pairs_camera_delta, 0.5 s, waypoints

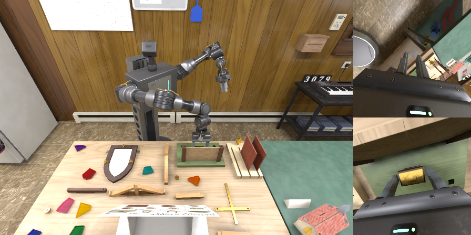R 152 206 1073, -1 88 47, -100 0 -2, 75. L 379 -216 1299, 21 93 29, 57 13 -81, 21. Base. Camera 882, 1 -79 -62

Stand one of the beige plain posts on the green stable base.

R: position x=+3 y=-70 z=-56 rotation rx=+5.2 ry=+8.0 rz=+1.7 | L: position x=+0 y=+0 z=+0 | base forward=+0 left=+0 turn_left=+0.0
